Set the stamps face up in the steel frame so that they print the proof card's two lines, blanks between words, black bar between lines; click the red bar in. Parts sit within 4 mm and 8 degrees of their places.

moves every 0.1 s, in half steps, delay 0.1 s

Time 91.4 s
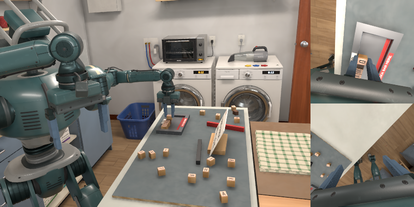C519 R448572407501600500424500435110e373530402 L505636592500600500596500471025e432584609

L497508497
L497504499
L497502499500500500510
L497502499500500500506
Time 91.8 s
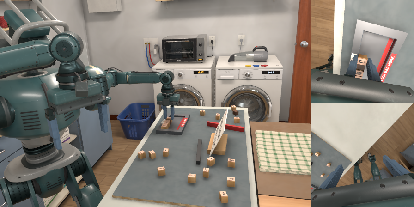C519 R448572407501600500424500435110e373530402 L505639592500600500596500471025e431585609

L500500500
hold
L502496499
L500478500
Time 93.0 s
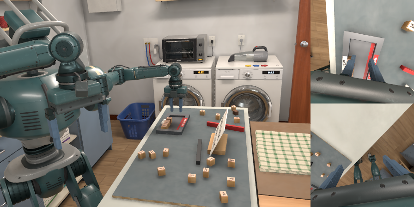C519 R448572407501600500424500435110e373530402 L517630597500600500594500465036e443582608

L604500548502516499500
L599506546502514499500
L593510544501514497500
L576510538501512497500
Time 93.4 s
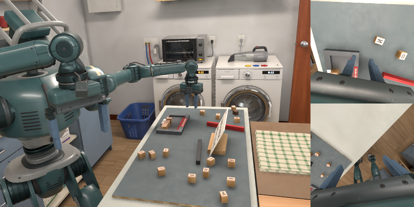C519 R448572407501600500424500435110e373530402 L536630605499600499590501456036e464578602

L560508529502508499500
L536504516502506499500
L518502508
hold
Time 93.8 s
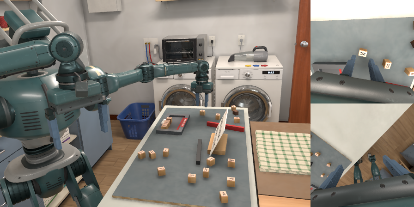C519 R448572407501600500424500435110e373530402 L551632611499600499586500449036e479577592

hold
L501502502502500499500
hold
L500504500
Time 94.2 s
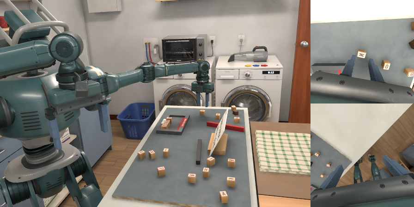C519 R448572407501600500424500435110e373530402 L552632612500600500586500448036e479577592

L499518503
L498536507
L498540507
L499534503
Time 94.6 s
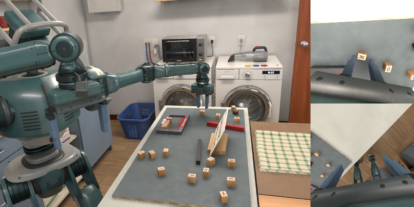C519 R448572407501600500424500435110e373530402 L552636613500600500586500449036e479577592

L500520500
L502510499500500500483
L500504500
hold
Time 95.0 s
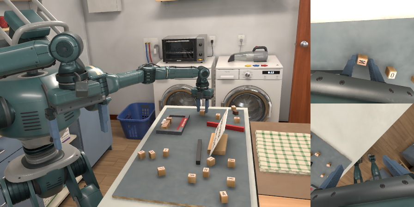C519 R448572407501600500424500435110e373530402 L552641613500600500586500449033e480578591

hold
L500496500
L500476500500498500493
L499454498500498500504
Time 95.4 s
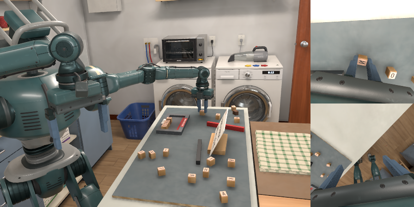C519 R448572407501600500424500435110e373530402 L552641613500600500586500448025e480578591

L490450495
L476458492500496500500e467504525
L449470485500492500500
L425478477498488501500
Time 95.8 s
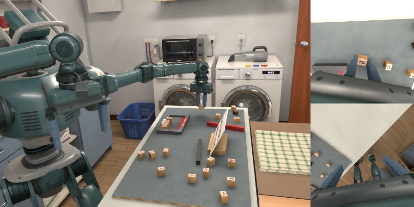C519 R448572407501600500424500435110e373530402 L549631612500600500587500450025e476577594

L400486472498486501500
L385496467498482501500
L380506464498482501500
L386510464496482501500e391520524
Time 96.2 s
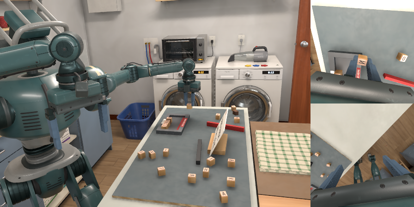C519 R448572407500600500424500435110e373530402 L530628607501600501591500459025e455579605

L405512470497484503500
L429512477499488503500
L456510487
L478506493498498501500
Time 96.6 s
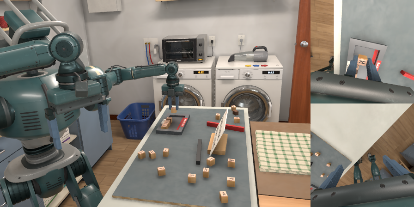C519 R448572407501600500424500435110e373530402 L511630601500600501595500470025e436582609

L492504497
hold
hold
hold
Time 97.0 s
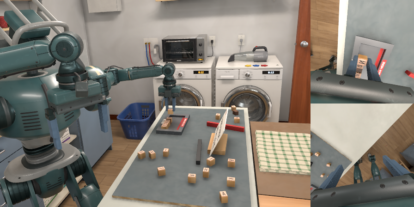C519 R448572407501600500424500435110e373530402 L508631601500600500596500470025e433583609

L498506490502500499500
L497514480
L496522482502500499500
L496528491
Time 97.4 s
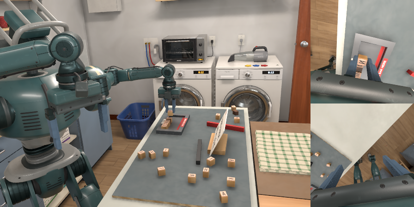C519 R448572407501600500424500435110e373530402 L507633598500600501596500470025e433583609

L498530494
L499526496
L499516496
L497508497
